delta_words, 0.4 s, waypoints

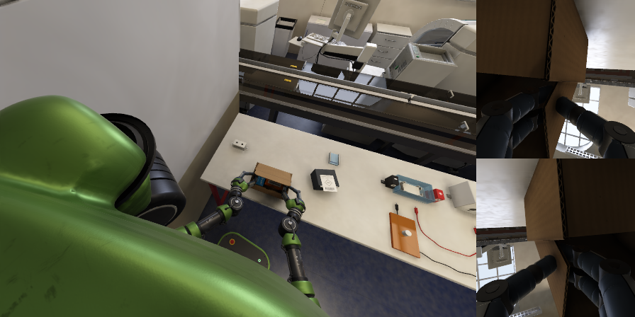R 277 825 319, -5 32 95, -100 0 -5, 0, tips 0 -7 143, 12 9 147, -12 8 146. L 89 824 393, 69 32 65, -69 1 73, 0, tips 0 8 143, 12 -8 147, -12 -7 145. Base. Camera 931, 0 85 52, 100 0 0

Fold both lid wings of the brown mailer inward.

R down 3 near 3 tipaway 0t500499500i500502500m500502500 L down 3 tipaway 0t500490497i500519488m500506497 B500500500
